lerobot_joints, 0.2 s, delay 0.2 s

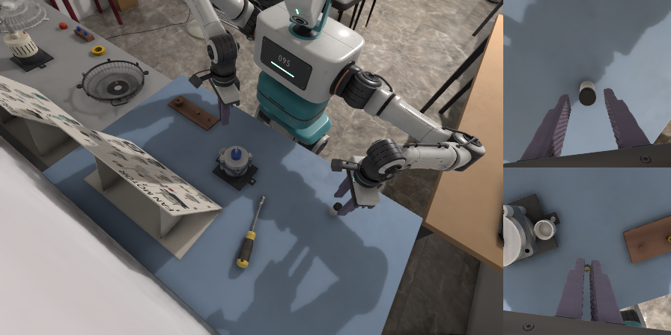R joints 133 16 -114 104 -50 75 -87, 376 -37 1068, 0 -1 -100, -34 -94 1, 9. L joints 103 92 -84 123 100 -106 -14, 312 415 1025, 0 0 -100, -72 -69 0, 47. Torso joints 369. Base. Camera 757 398 1715, -41 -32 -85, -70 71 8
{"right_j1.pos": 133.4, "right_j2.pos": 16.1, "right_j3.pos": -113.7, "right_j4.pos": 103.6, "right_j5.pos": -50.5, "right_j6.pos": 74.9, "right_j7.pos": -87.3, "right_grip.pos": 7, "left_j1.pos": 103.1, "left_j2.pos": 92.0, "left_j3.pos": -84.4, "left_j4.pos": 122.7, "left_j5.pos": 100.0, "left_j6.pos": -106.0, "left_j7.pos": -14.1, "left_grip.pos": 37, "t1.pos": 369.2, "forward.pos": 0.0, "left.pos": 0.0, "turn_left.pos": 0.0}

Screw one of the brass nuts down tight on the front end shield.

{"right_j1.pos": 131.2, "right_j2.pos": 0.7, "right_j3.pos": -110.1, "right_j4.pos": 85.8, "right_j5.pos": -46.6, "right_j6.pos": 78.3, "right_j7.pos": -88.5, "right_grip.pos": 0, "left_j1.pos": 103.2, "left_j2.pos": 92.0, "left_j3.pos": -84.4, "left_j4.pos": 122.6, "left_j5.pos": 100.1, "left_j6.pos": -106.0, "left_j7.pos": -14.2, "left_grip.pos": 37, "t1.pos": 368.7, "forward.pos": -0.1, "left.pos": 0.0, "turn_left.pos": 0.0}
